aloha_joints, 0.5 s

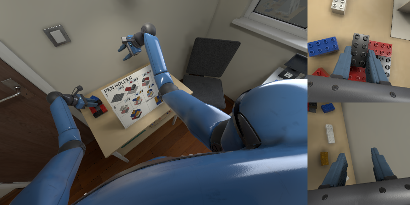R joints 1 51 74 39 -94 77, 757 -87 309, 41 62 -67, 74 20 64, 48. L joints 12 34 66 37 -95 100, 659 200 61, 18 -58 -80, -96 -29 0, 30. Torso joints 595. Base. Camera 95 -26 748, 50 -20 -84, -37 -93 0
[0.206, 0.592, 1.159, 0.646, -1.661, 1.753, 0.32, 0.017, 0.897, 1.300, 0.683, -1.639, 1.347, 0.51, 0.595, 0.000, 0.000, 0.000]

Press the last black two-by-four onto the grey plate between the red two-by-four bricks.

[0.205, 0.597, 1.132, 0.645, -1.642, 1.742, 0.00, 0.017, 0.897, 1.300, 0.683, -1.639, 1.347, 0.51, 0.595, 0.000, 0.000, 0.000]
